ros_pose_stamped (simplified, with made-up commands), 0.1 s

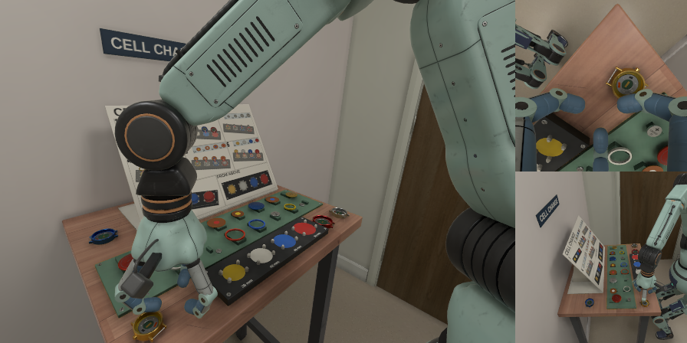R 300 283 882, 1 0 -100, 97 25 1, 41, tips 0 -29 132, 25 14 132, -25 14 132. Base. Camera 27 396 1179, 67 -67 -31, -70 -71 3
pose: {position: {x: 0.3001, y: 0.2833, z: 0.8819}, orientation: {x: 0.613, y: 0.790, z: 0.003, w: 0.001}}
gripper: {position: 0.0410}
thumb: {thumb_x: 0.0000, thumb_y: -0.0285, thumb_z: 0.1324}
index: {index_x: 0.0249, index_y: 0.0138, index_z: 0.1321}
middle: {middle_x: -0.0250, middle_y: 0.0138, middle_z: 0.1321}
base: {forward: 0.0000, left: 0.0000, turn_left: 0.000}

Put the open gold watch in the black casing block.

pose: {position: {x: 0.3004, y: 0.2884, z: 0.8829}, orientation: {x: 0.613, y: 0.790, z: 0.004, w: 0.001}}
gripper: {position: 0.0413}
thumb: {thumb_x: 0.0000, thumb_y: -0.0287, thumb_z: 0.1324}
index: {index_x: 0.0253, index_y: 0.0139, index_z: 0.1322}
middle: {middle_x: -0.0253, middle_y: 0.0139, middle_z: 0.1322}
base: {forward: -0.0002, left: -0.0001, turn_left: 0.000}
